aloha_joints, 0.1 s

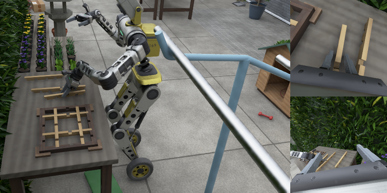R joints -13 37 46 135 -81 60 -23, 380 -297 301, 79 61 -7, 60 -79 -6, 110. L joints 67 41 -91 112 -149 77 87, 492 153 22, 58 8 -81, 13 -99 0, 34. Torso joints 383. Base. Camera 512 1780 1047, -26 -80 -54, -96 27 8
[1.161, 0.715, -1.592, 1.947, -2.603, 1.346, 1.522, 0.31, -0.222, 0.645, 0.800, 2.358, -1.407, 1.055, -0.410, 1.00, 0.383, 0.000, 0.000, 0.000]

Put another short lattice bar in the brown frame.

[1.163, 0.716, -1.591, 1.947, -2.601, 1.347, 1.521, 0.00, -0.222, 0.645, 0.799, 2.358, -1.407, 1.055, -0.410, 1.00, 0.383, 0.000, 0.000, 0.000]
